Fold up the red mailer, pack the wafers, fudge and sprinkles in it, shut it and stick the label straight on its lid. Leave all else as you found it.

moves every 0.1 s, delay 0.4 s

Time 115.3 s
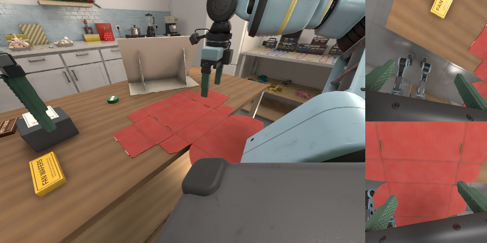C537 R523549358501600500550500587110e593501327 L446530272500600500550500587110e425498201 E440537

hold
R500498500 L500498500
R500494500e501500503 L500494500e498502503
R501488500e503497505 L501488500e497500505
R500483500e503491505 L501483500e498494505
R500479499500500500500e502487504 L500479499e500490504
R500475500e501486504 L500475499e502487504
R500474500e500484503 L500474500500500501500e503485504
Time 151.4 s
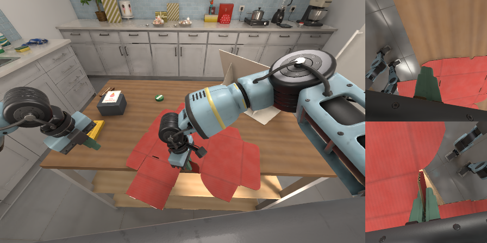C546 R508627308530595491471500404002e558536313 L425601315517597516550477583000e363547249 E493546

R520500514500482500500
R520500516501482500500
R519500517501482500500e515492497
R518500518500482500500
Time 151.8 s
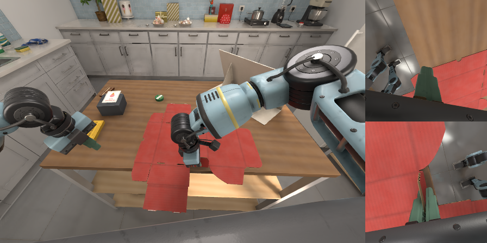C546 R516627312531595498495500400002e565534313 L425601315517597516550477583000e363547249 E493546

R517499519500482500500
R516500519500482500500
R515500521500482500500e523507497
R515500522500482500500e522510497
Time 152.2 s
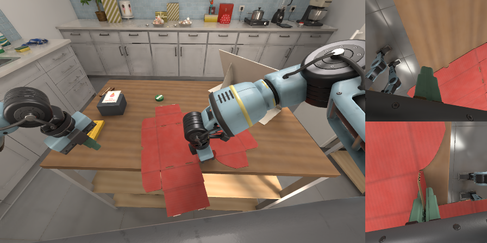C546 R526628320530595509527500404002e572532312 L425601315517597516550477583000e363547249 E493546

R514501523500482500500
R512499525501482500500
R511500525501482500500e517509496
R509500525500482500500e517511496
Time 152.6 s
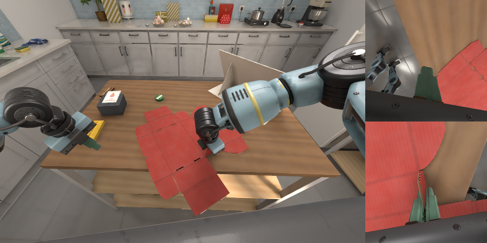C546 R533628329526595516552500415002e581532310 L425601315517597516550477583000e363546249 E493546

R509500525500482500500e512505496
R506499527501482500500e508500497
R505500527501482500500e505501498
R504500527500482500500e504502499
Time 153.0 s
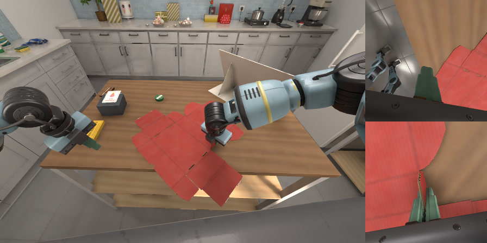C546 R538627340521595523574500433002e589534309 L425601314517597516550477583000e363546249 E493546

R502499528500481500500e503501499
R501500527500481500500e501503500
R499499527501482500500
R497499527501482500500
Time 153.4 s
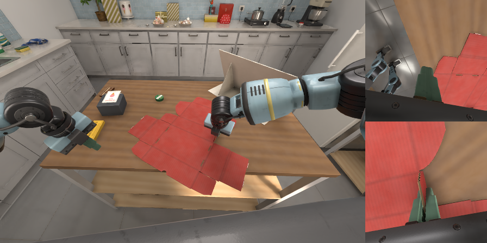C546 R540628351514595528590500456002e593536308 L425601315517597516550477583000e363547249 E493546

R496500526500482500500
R496500526500482500500
R495500524501483500500
R497500515501489500500
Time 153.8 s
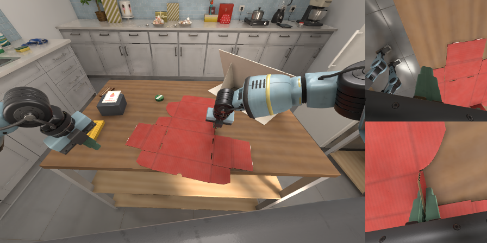C546 R540627363505595531599500483002e593537308 L425601315517597516550477583000e363547249 E493546

hold
hold
hold
R499500497
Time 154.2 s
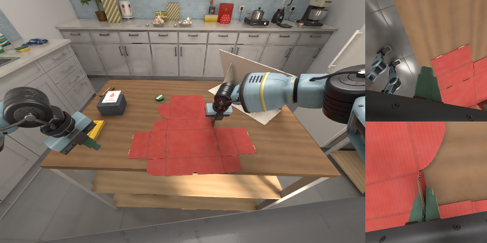C546 R538627374497595531600500509002e590541309 L425601314517597516550477583000e363547249 E493546

R497500494 L503500499500499500500
R497500493 L520500492499496499500
R497500494499500500528 L539500484497492499500
R499500496 L547500481496490499500
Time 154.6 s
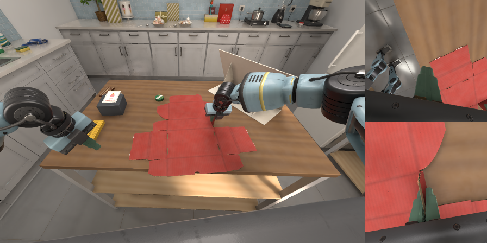C546 R538627374497595531600500510002e590542309 L425601315517597516550477583000e363547249 E493546

R500496498500499500500 L548500482496490499500e517498529
R504479496500500500500 L548501482496490499500e522498532
R505462491500501500518 L548503482496489499500e526500534
R496462481 L548507483496488499500
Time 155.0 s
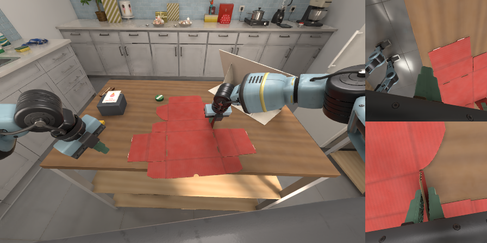C546 R536627372497595531600500510018e590541309 L436601310517597515543479588000e365547253 E493546

R485476471500500500530e506479494 L547513485495488499500
R477489468500498500500e498484498 L546518488493487500500
R474502467499495500528 L544522490492486500500
R477512473499490500500 L544525491492486500500
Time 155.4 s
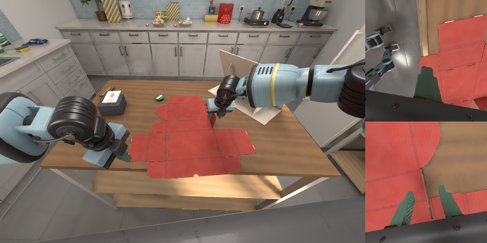C546 R538616369497595531600500509048e594535307 L457602303516598512528484595000e374547267 E493546

R483516480500485500511 L542526492492487500500
R487524485500485500500 L538532493493489500500
R491530489500488500500 L530536494495491500500
R495533494500493500500 L517535496498494499500e517520503
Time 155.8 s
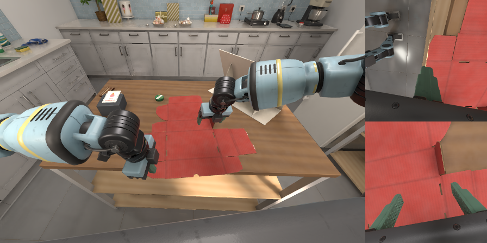C546 R528613354495595531599500515090e594529306 L477610297514599505508494600000e391551282 E493546

R498532499 L505532499500498499500e506515498
R499527500 L499525500
R500520500 L499517500
R501511500 L500510500
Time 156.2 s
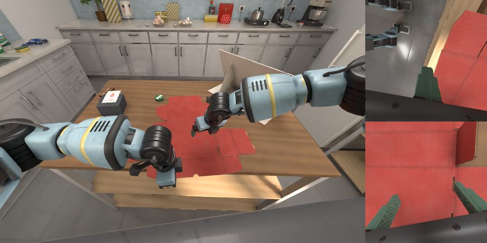C546 R523624348489595529594500534099e592534307 L492625294514599497492504600000e407562290 E493546

hold
hold
hold
hold
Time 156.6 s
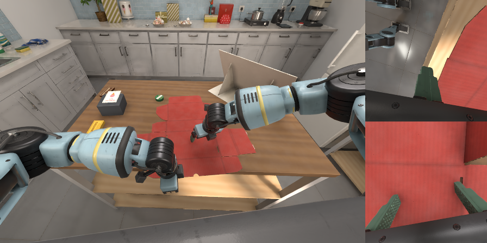C546 R523633349489595530594500535099e590540309 L493635295514599498491503600000e409568290 E493546

hold
L500499502
L500498503
hold
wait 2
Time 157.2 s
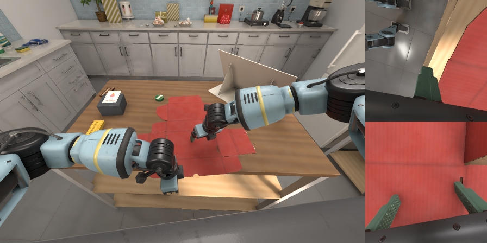C546 R523633349489595530594499535099e590540309 L493635295514599498491503600000e409568289 E493546

R501511499 L500502507501500500500
L500503512503500501500
L500502514
L499499513501500500500
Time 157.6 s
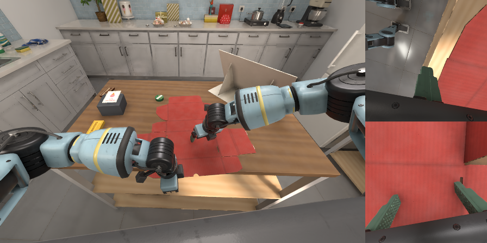C546 R523633349489595530594499535099e590540309 L493635295514599498491503600000e409568289 E493546

L499496509
L500493507
L501490507
L501487507
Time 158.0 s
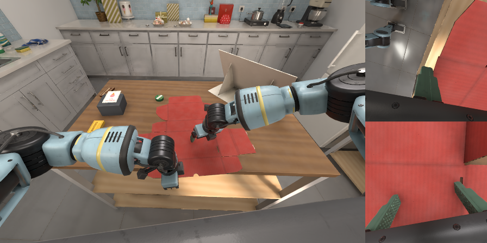C546 R523633349489595530594499535099e590540309 L492635299514599500491501600000e410568290 E493546

L501485507
L501484508
L501482511
L500480516502500499500
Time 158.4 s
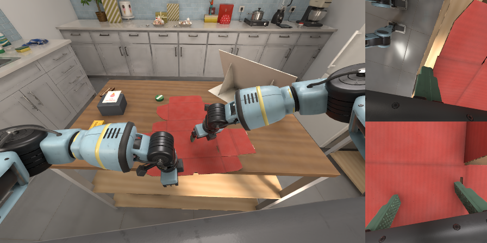C546 R523633349489595531594499534099e590540309 L492632300513599500491501600000e409567290 E493546

L498480523504500498500
L495482529507499496500
L491488534512498494500
L487496536516498493500
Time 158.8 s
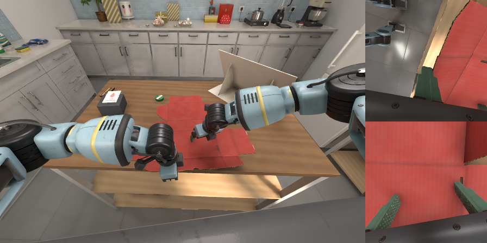C546 R523633349489595531594499534099e590540309 L492626302513599500492501600000e409563291 E493546

L487504537517498494500
L489509535516498496500e487504493
L493514531513498498500
L495516526509498500500
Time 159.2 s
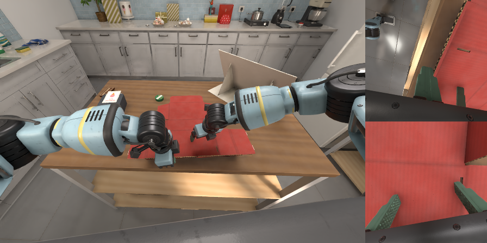C546 R522633350489595531594500534099e590540309 L489618313520597513491489599000e404559290 E493546

L496513515505499501500
L498505504
L500490489498499501500
L501476477497499502500
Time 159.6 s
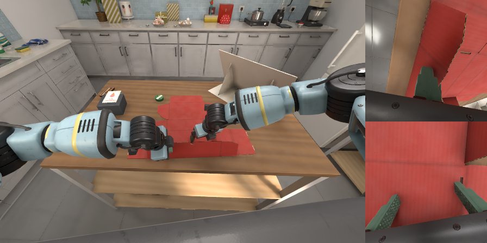C546 R522633349489595531594499534099e590540309 L486622326525591533488469594000e399561287 E493546

L502469472499499505500
L500471470501499508500
L489482470503501503500
L477495471503504496500e467497481
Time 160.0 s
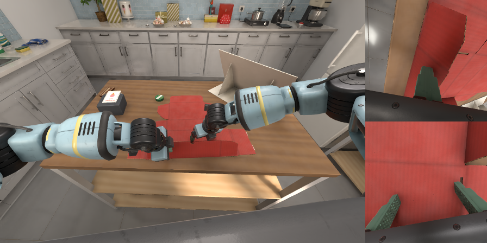C546 R522633349490595531594499534099e590540309 L486622326524591534488468594000e399562286 E493546

L468506474502505492500
L468513480503505492500
L474524494502504494500
L482531506
